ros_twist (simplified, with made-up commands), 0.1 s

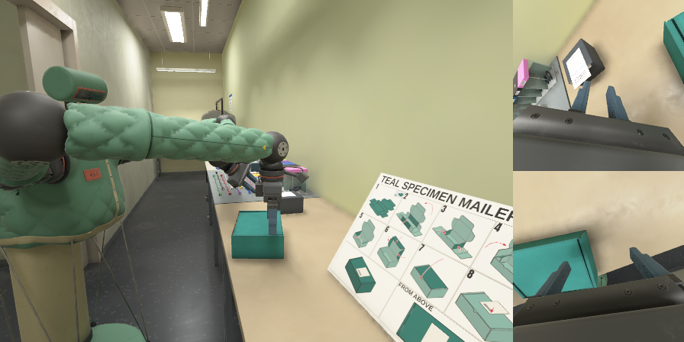R 843 -219 126, -1 1 -100, 14 -99 -1, 108. L 738 165 135, 63 40 -66, -27 -69 -67, 30. Base. Camera 918 -970 404, -15 97 -17, 99 15 -1

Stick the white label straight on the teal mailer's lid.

right_twist: {linear: {x: 0.000, y: 0.000, z: 0.000}, angular: {x: 0.00, y: 0.00, z: 0.00}}
right_gripper: {position: 0.108}
left_twist: {linear: {x: 0.022, y: 0.105, z: 0.002}, angular: {x: 0.52, y: -0.34, z: -0.32}}
left_gripper: {position: 0.030}
cmd_vel: {linear: {x: 0.000, y: 0.000}, angular: {z: 0.00}}
